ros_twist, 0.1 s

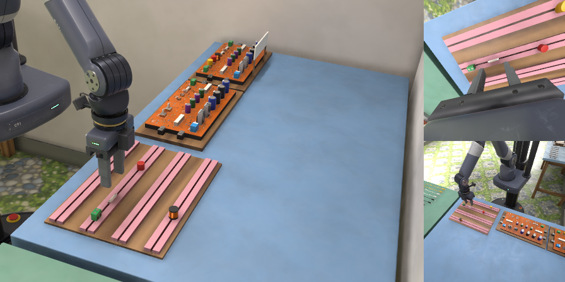R 513 -79 72, 0 0 -100, -20 98 0, 43. Base. Camera 1107 -740 696, -41 75 -52, 85 52 6

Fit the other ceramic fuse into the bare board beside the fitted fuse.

twist: {linear: {x: 0.001, y: 0.006, z: -0.010}, angular: {x: 0.05, y: 0.03, z: 0.00}}
gripper: {position: 0.043}
cmd_vel: {linear: {x: 0.000, y: 0.000}, angular: {z: 0.00}}
